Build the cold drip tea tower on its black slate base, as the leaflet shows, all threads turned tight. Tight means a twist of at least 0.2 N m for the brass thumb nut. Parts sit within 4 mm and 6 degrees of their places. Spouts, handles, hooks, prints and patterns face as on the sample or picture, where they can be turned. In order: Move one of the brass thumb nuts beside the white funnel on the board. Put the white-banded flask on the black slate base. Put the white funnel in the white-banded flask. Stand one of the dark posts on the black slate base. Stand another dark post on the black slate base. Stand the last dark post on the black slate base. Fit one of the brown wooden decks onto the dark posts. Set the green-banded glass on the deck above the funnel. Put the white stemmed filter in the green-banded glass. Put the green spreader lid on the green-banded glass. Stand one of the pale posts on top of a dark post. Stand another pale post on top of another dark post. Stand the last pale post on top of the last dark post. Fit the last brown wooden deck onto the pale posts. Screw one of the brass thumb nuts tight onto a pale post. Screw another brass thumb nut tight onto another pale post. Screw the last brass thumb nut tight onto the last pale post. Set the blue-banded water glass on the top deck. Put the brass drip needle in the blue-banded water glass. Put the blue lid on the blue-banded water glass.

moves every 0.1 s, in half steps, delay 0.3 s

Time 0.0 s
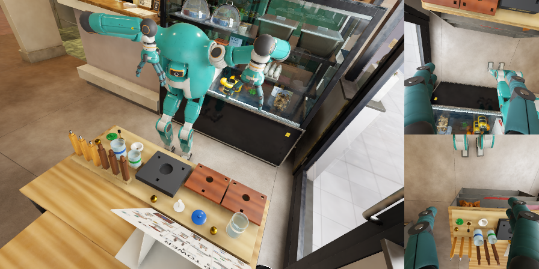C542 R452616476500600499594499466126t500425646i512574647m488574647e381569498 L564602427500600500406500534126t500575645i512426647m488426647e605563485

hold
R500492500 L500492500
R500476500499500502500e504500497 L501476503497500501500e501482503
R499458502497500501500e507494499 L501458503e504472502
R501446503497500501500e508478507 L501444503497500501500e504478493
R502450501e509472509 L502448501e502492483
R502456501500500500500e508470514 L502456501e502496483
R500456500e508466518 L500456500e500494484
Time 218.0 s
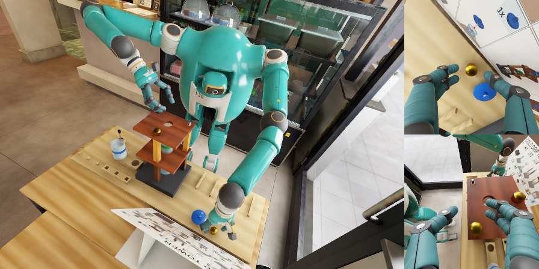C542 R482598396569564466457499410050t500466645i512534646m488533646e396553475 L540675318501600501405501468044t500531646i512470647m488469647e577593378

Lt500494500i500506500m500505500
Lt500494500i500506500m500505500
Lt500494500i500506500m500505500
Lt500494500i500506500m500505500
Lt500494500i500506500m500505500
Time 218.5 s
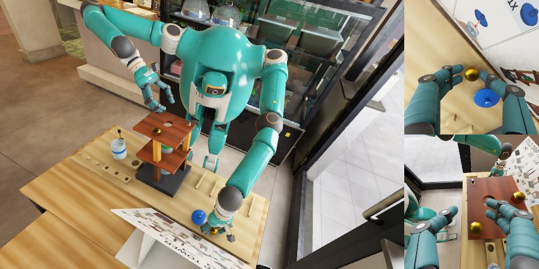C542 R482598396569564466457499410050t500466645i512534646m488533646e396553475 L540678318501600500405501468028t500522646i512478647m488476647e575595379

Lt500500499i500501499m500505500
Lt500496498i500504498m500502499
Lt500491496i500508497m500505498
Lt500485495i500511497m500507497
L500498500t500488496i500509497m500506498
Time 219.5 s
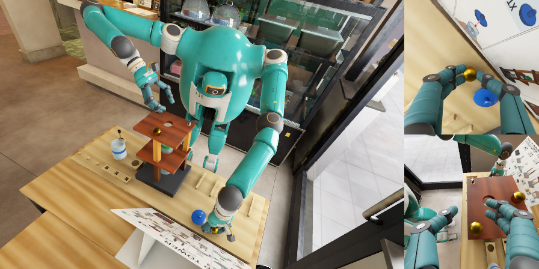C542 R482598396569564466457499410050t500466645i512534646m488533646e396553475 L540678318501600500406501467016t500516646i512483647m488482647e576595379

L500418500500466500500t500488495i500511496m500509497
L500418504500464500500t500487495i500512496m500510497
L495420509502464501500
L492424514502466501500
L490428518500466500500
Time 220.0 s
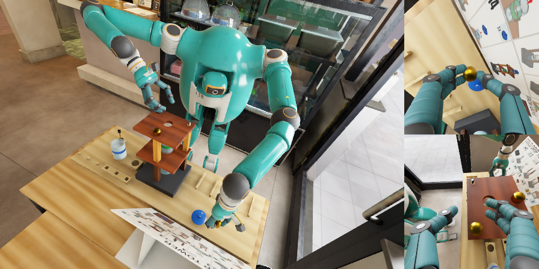C542 R482598396569564466457499410050t500466645i512534646m488533646e396553475 L540663318501600499414501448016t500516645i512483647m488482647e585585375

L489430521501464498500
L487434527503464499500
L482438533500464500500
L480440537500464500500
L479442543502466501500
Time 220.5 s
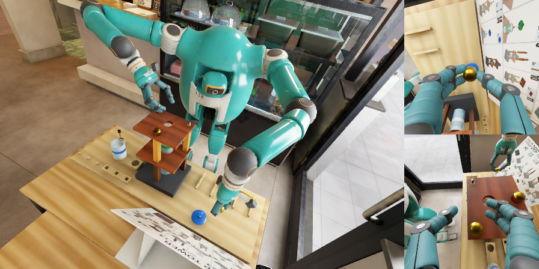C542 R482598396569564466457499410050t500466645i512534646m488533646e396553475 L538641321501600499436500423016t500516645i512483647m488482647e592574373

L476446548502466501500
L474450552500464500500
L469452556501464498500
L467454560501464498500
L467458564502464501500
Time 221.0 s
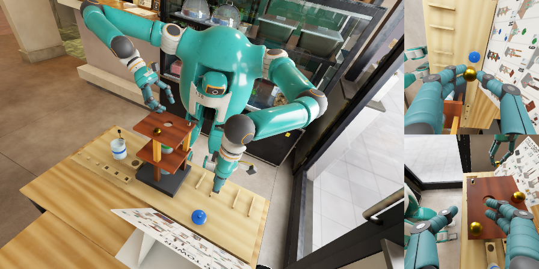C542 R482598396569564466457499410050t500466645i512534646m488533646e396553475 L532623333500600500469500405016t500516645i512483647m488482647e595566373

L467458564502464501500
L467456564500464500500e483468502
L466456563500464500500
L467458564502466501500
L467460564503466499500
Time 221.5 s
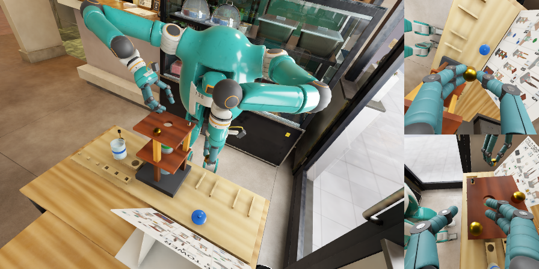C542 R482598396569564466457499410050t500466645i512534646m488533646e396553475 L523611350501600500503500400016t500516645i512483647m488482647e593559373

L469462561501464498500
L468464558500464500500
L469468556500464500500
L472476555502464501500
L475486550502466501500
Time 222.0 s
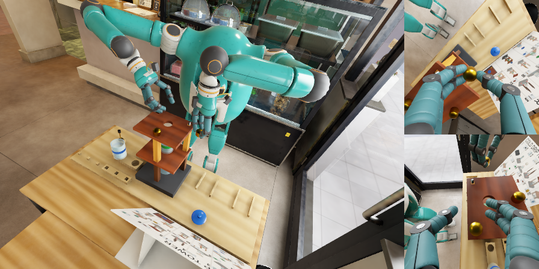C542 R482598396569564466457499410050t500466645i512534646m488533646e396553475 L514600367501600499536499407016t500516645i512483647m488482647e587551374

L480500537500468500500
L486514526500472500500
L492520514502484501500m500510496
L498518504502494501500
L501512498
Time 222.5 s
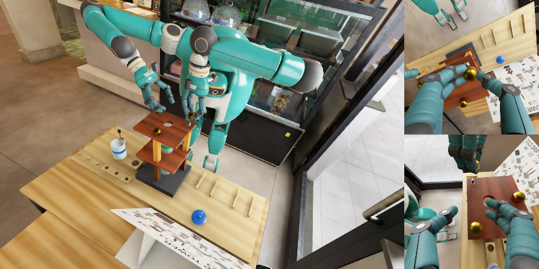C542 R482598396569564466457499410050t500466645i512534646m488533646e396553475 L506595381501600499564499423016t500516645i512483647m488482647e580546376

hold
L500500500
hold
hold
R500508500 L503508499504500502500
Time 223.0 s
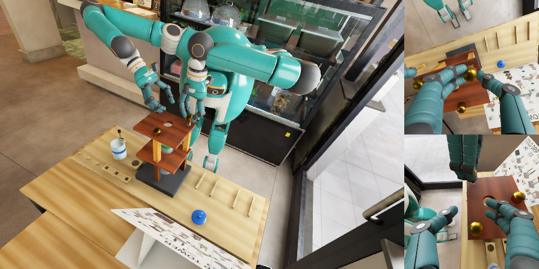C542 R482598396569564466457499410050t500466645i512534646m488533646e396553475 L505598382500600500570500428016t500516645i512483647m488483646e579548375

R499514502 L505514496507500504500
R501518503 L502516496
R502518501498500499500 L501512498
R500516500 L500512500
R500510500 L500510500
R500508500 L500508500
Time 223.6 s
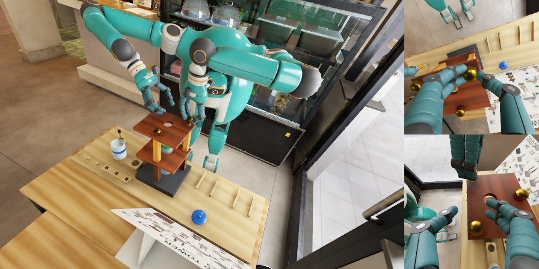C542 R482601396569564466457499410050t500466645i512534646m488533646e396554475 L506601382499600503570503428016t500516645i512483647m488483646e581550375

R500508500 L500504500
L502504501500502500500
Rt500500501 L500504500500510500500
L498504499500546500500
R499504502503500499500m500500501 L498504499500586500500
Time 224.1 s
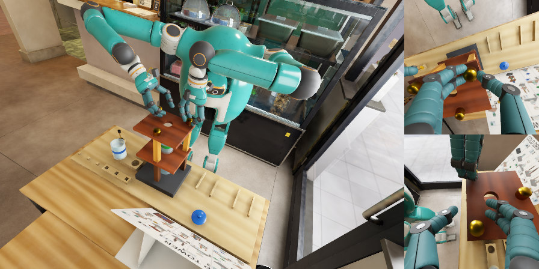C542 R482603396569563465457498410050t500466645i512534646m488533646e396555475 L506603382499600503570503428016t500516645i512483647m488483646e581551374

L496504498500606500500
L496504498501608498500
L496504498501610498500
L496504500500610500500
L497504501500610500500
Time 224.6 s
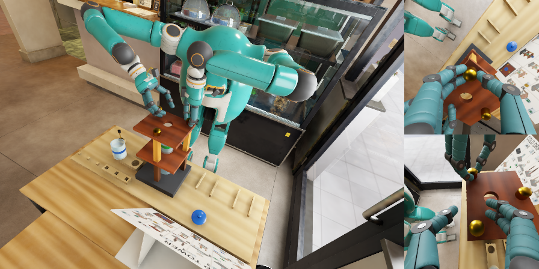C542 R482603396569563465457498410050t500466646i512534646m488533646e396555475 L505603382501600504513503401016t500516645i512483647m488483646e579553374

L497504501500610500500
L496504503499610497500
L498504504499610497500e492498502
L498504504500610500500e499482502
L501504503500610500500
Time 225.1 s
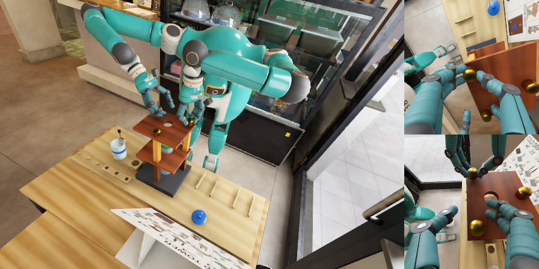C542 R482603396569563465457498410050t500466646i512534646m488533647e396555475 L505603382505600501422505438016t500516645i512483647m488483646e576556374

L501502503501610498500
L501502503501610498500
L501504503500610500500
L503504504500610500500
L503502504500608500500
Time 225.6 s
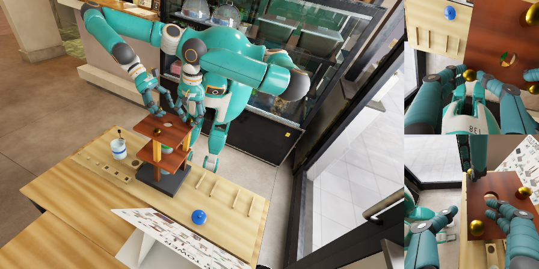C542 R482603396569563465457498410050t500466646i512534646m488533647e396555475 L504603383505600496407506535016t500516645i512483647m488483646e575554375

L504502502501610498500
L504502502501610498500
L504502502500608500500
L504502500500608500500
L504502497498610499500
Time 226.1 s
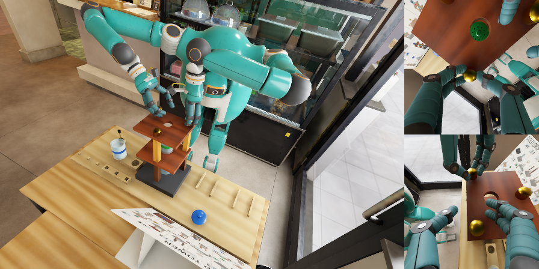C542 R482603396569563465457498410050t500466646i512534646m488533647e396555475 L505603383501600494482506598016t500516645i512483647m488483646e577557374

L504502497498608499500
L504502497501608498500
L502502496501608498500
L502502496500602500500
L501502498500564500500
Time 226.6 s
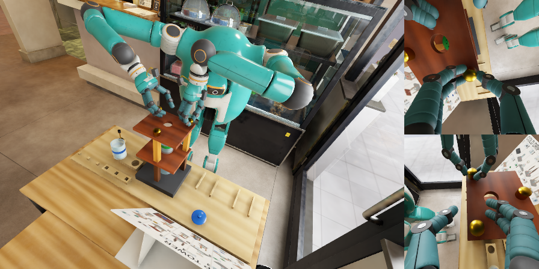C542 R482603396569563465457498410050t500466646i512534646m488533647e396555475 L506603383497600495568506573016t500516645i512483647m488483646e580560373

hold
hold
Rm500499500 L500502500500500500500
hold
Lt500490497i500509497m500508498
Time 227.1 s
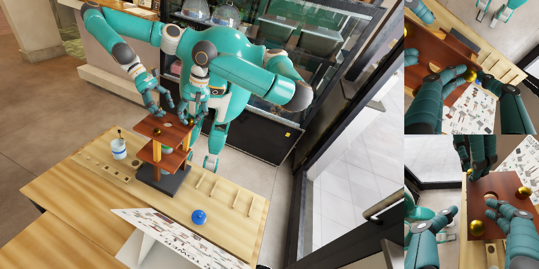C542 R482603396569563465457498410050t500466646i512534646m488533647e396555475 L506603383496600499599504513016t500516645i512483647m488483646e580562373

Lt500497499i500503499m500503499
L500502500500496500500t500501500i500499500m500499500
L498500499498492495500t500502500i500498500m500498500
L496498498499482490500t500503500i500497500m500497500
L495498497499450493500t500504500i500496500m500496500
L498498499501414498500t500506500m500496500
L499500502500398500500t500504500m500499500e501486503
L499500502500396500500
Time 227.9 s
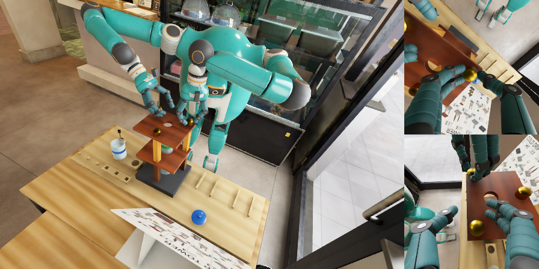C542 R482603396569563465457498410050t500466646i512534646m488533647e396555475 L506603383500600499598501519021t500518646i512481647m488480646e578561373

L497498501500394500500i500500499
L500502500500394500500
L500500500499396502500
L498500499499396502500
L498500499500394500500
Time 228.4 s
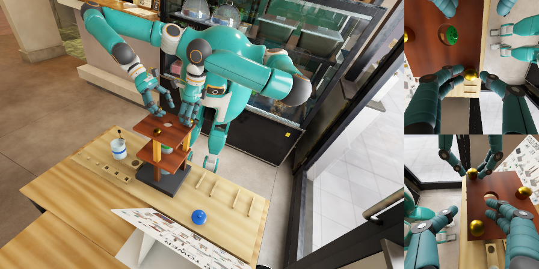C542 R482603396569563465457498410050t500466646i512534646m488533647e396555475 L505603383501600499544500590029t500523646i512477647m488478646e577557374

L498500499500394500500
L498500499500396500500
L498500499499396502500
L498502499499394502500
L501502498500394500500
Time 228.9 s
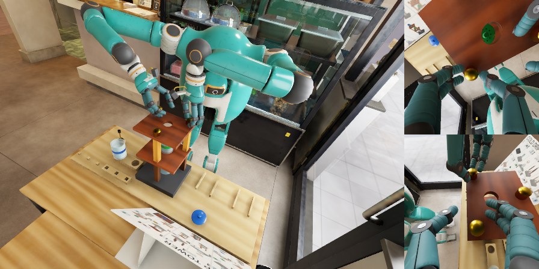C542 R482603396569563465457498410050t500466646i512534646m488533647e396555475 L505603383501600499440502580028t500523646i512478646m488478646e578555374

L501500498500396500500e502482501
L498498499500396500500
L500500500500396500500
L501500498499394502500
L501502498500394500500
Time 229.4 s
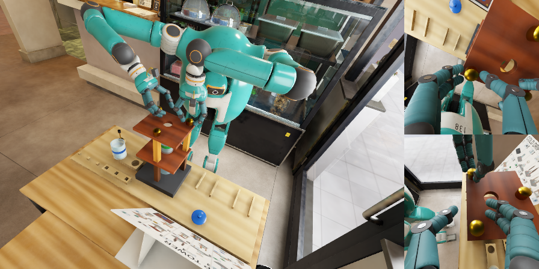C542 R482603396569563465457498410050t500466646i512534646m488533646e396555475 L505603382501600499400501494028t500523646i512478646m488478646e578552375

L501500498500396500500
L500500500500396500500
L501500498500394500500
L501500498500394500500
L500500500500396500500
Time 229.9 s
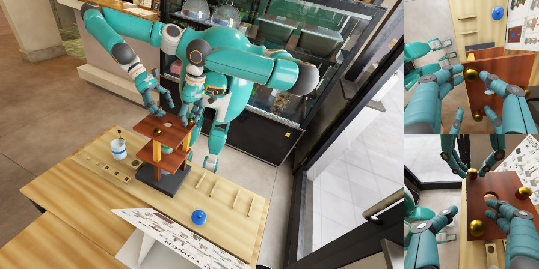C542 R482603396569563465457498410050t500466646i512534646m488533647e396555475 L505603382501600499451499413028t500523646i512478646m488478646e578549375

L502502501500396500500
L502500501500394500500
L502500501500394500500
L500500500497402501500
L500502500498440499500
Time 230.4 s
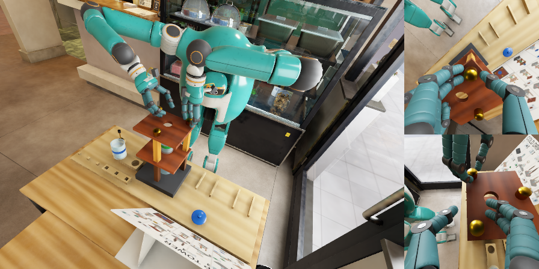C542 R482603396569563465457498410050t500466646i512534646m488533647e396555475 L506603382501600499547499412028t500523646i512478646m488478646e579545376

L500500500500480500500
L500500500
hold
Lt500495500i500504500m500504500
Lt500494500m500505500
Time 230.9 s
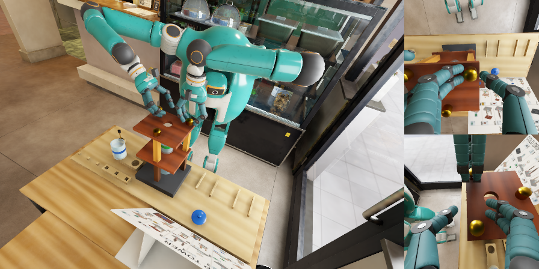C542 R482603396569563465457498410050t500466646i512534646m488533647e396555475 L506603382501600499587498451028t500523646i512478646m488478646e579542377

L498500499i500504500
Lt500498499i500501500m500501500
L500500500500502500500t500493497i500504499m500505498
Lt500488495i500508497m500508497
L500500500500508500500t500487495i500509497m500509497
L498498499500546500500m500510497
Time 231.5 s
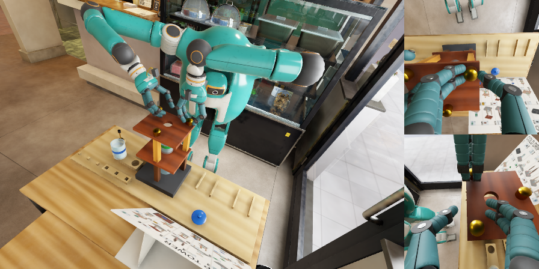C542 R482603396569563465457498410050t500466646i512534646m488533647e396555475 L505603382501600499587498450020t500519646i512481646m488481647e579542377

L498498499502586501500
L496498498502604501500t500492497i500505499m500507498
Rm500499501 L498498499500606500500e498510499
L497498501500608500500
L497500501500608500500
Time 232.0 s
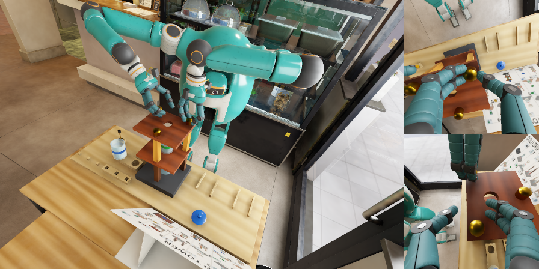C542 R482603396569563465457498410050t500466646i512534646m488533646e396555475 L506603382501600499572498430017t500517645i512483646m488483646e579544376

L497500501500608500500t500492497m500506498
L497498501500608500500i500505498
L499498502500608500500t500493498i500504498
L499498502500608500500
L499498502500608500500i500504499
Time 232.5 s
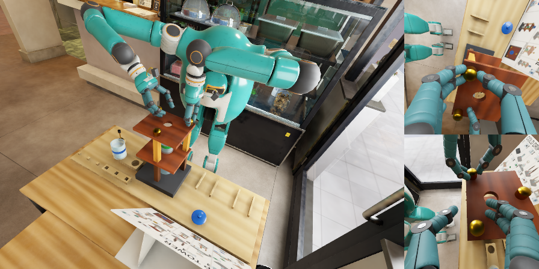C542 R482603396569563465457498410050t500466646i512534646m488533647e396555475 L505603382501600499469499405017t500517645i512483646m488482646e579548375

L500500500500606500500
Rm500500499 L502500501498606499500
L501498503498608499500m500505498
L501498503500608500500t500493498
L502500501501608498500
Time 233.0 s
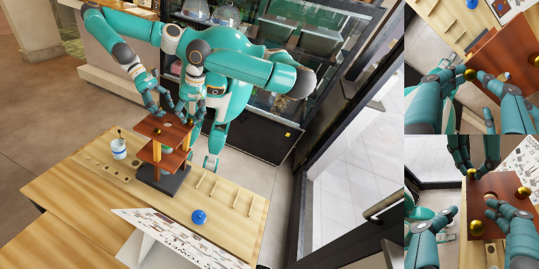C542 R482603396569563465457498410050t500466646i512534646m488533647e396555475 L505603382501600499403500476018t500517645i512483646m488482646e578552375

L502500501501608498500
Rm500500501 L502498501500606500500
L503498499500606500500
L503500499500608500500t500494498i500503499
L501500498500608500500m500504499
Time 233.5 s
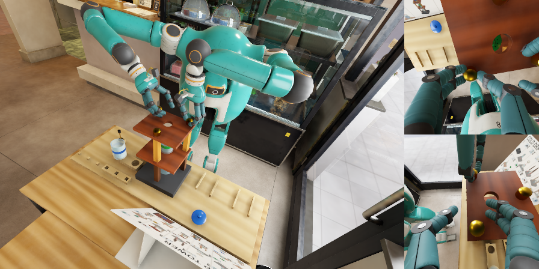C542 R482603396570563466457498410050t500466646i512534646m488533646e396555475 L505603383501600499422501563018t500518646i512483646m488483646e577555374

L501498498500608500500
L501498498498608499500
L501500498498608499500
Rm500499500 L501500498500608500500
L501498498500608500500
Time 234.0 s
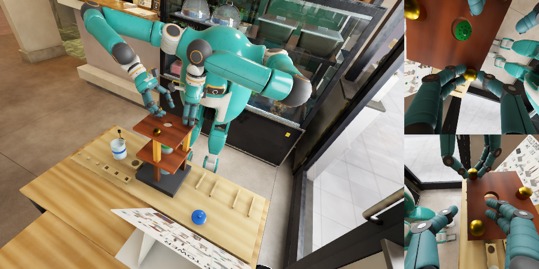C542 R482603396570563465457498410050t500466646i512534646m488534647e396555475 L505603383500600499523501597018t500518646i512483646m488482646e578558374

L501498498500608500500t500495498
L498500499501600498500i500503499
L498500499500562500500
L498498499500522500500
Rm500498501
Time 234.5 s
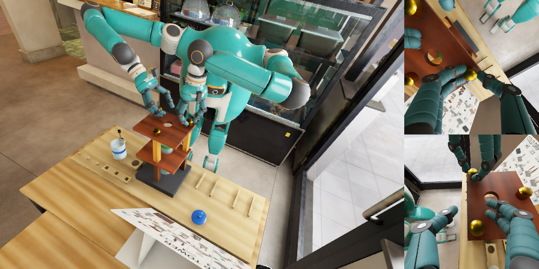C542 R482603396569563465457498410050t500466646i512534646m488533646e396555475 L506603383500600499595500532018t500518646i512483646m488482647e578560374

Lt500492497i500504498m500506498
hold
Rm500498500
Lt500496499i500502500m500503499
Lt500501500i500500501m500499500
L500498500500496500500t500502500i500498500m500498500
L500500500500492500500t500503500i500497500m500497500
L500502500500468500500t500503500i500496500m500496500
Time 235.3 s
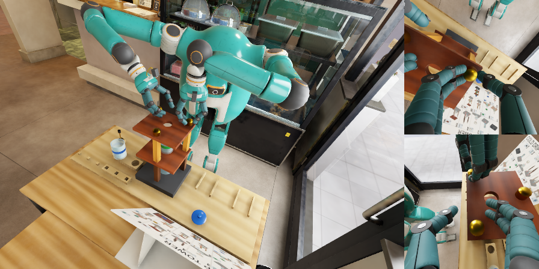C542 R482603396569563465457498410050t500466646i512534646m488533647e396555475 L506603382501600499600499504018t500518645i512483646m488483647e577561374

L502502501500428500500t500503500m500497500
L501500503500402500500e503486499
L499500502500394500500
L499500502500394500500
Rm500499500 L498500499500394500500
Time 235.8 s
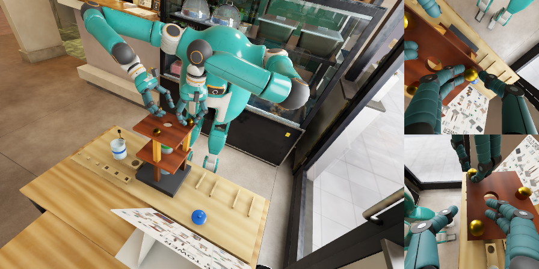C542 R482603396569563465457498410050t500466646i512534646m488533647e396555475 L506603382501600499597499523025t500521646i512480646m488479647e577560374

L498500499500392500500
L500500500500392500500i500499500
L500500500500392500500
L498500499498394499500
L498500499498394499500
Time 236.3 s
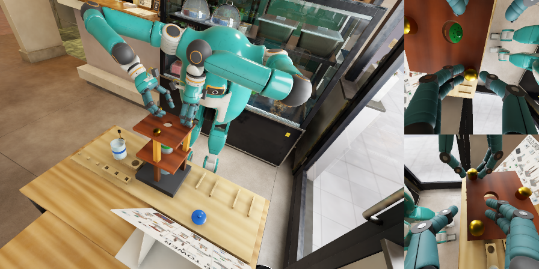C542 R482603396569563465457498410050t500466646i512534646m488533647e396555475 L505603383501600499533500594028t500523646i512478647m488478647e578557374

L497500501499392502500
L498500499499392502500
L501500498500394500500
L499500497500394500500
L498500499500394500500
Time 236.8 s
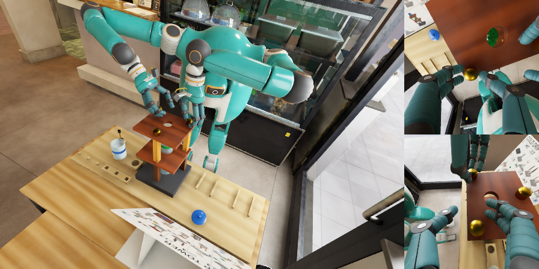C542 R482603396569563465457498410050t500466646i512534646m488533647e396555475 L505603383501600499429502570028t500523646i512478647m488478647e578555374

L500500500500392500500
L501500498499392502500
L501500498499394502500
L501500498500394500500e503480504
L501500498500392500500
